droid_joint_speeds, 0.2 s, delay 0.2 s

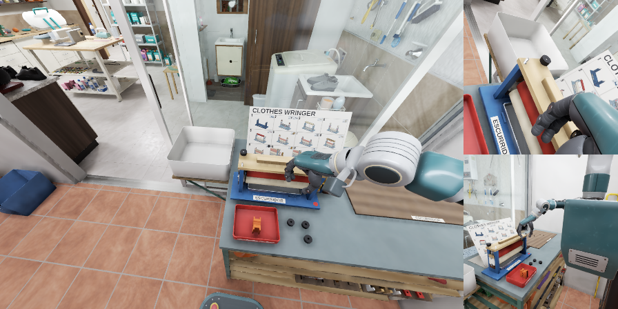R joints 105 74 -102 134 81 -54 23, 421 -144 227, 1 1 -100, 75 66 1, 36, tips 15 21 124, 24 72 126, 7 72 125, -10 40 66, -22 39 60. Torso joints 780. Base. Camera 132 6 623, 69 10 -72, 14 -99 0

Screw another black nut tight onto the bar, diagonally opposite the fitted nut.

[-0.47, 0.38, -0.24, -0.12, 0.20, 0.46, -1.22, 0.62, 0.000, 0.000, 0.000, 0.000, 0.000, 0.000, 0.000, 0.000, 0.000, 0.000, 0.000, 0.000, 0.000, 0.000, 0.000, 0.000, 0.000, 0.000, 0.00]
